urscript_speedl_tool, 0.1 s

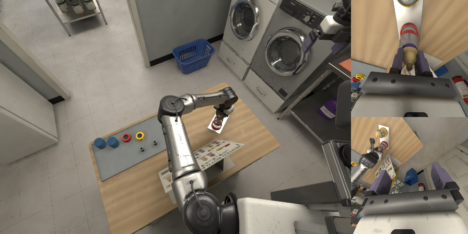R 519 418 514, 0 100 0, 99 0 -13, 94. L 238 840 487, 0 100 0, 73 0 -69, 29. Base. Camera 1002, -3 87 49, 100 4 0

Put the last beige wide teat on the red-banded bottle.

speedl(in_tool([0.000, 0.000, 0.000, 0.00, 0.00, 0.00]), a=5) # right
rq_move(0) # right
speedl(in_tool([0.004, 0.003, 0.029, 0.00, 0.00, 0.00]), a=5) # left
rq_move(254) # left
set_base([0.000, 0.000, 0.00])
